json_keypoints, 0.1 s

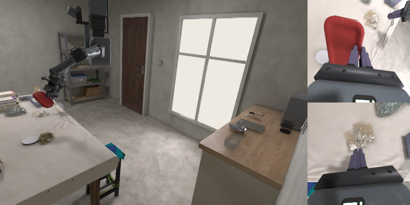R 498 -116 119, 53 24 -82, 41 -91 0, 2. L 464 222 296, 35 -42 -84, -76 -65 0, 11. Base. Camera 293 1846 814, -44 -83 -34, -89 44 8
{"right": {"points": [434.7, -144.9, 216.5, 493.3, -106.2, 118.6, 502.4, -126.1, 118.6]}, "left": {"points": [421.6, 272.1, 396.5, 452.3, 211.8, 296.2, 475.9, 231.8, 296.2]}, "base": [0.0, 0.0, 0.000]}

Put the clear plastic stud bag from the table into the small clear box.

{"right": {"points": [428.0, -134.2, 262.9, 483.8, -93.2, 164.4, 493.1, -110.8, 164.4]}, "left": {"points": [421.4, 271.7, 396.9, 456.1, 215.0, 296.5, 471.5, 228.0, 296.5]}, "base": [0.0, 0.2, 0.000]}
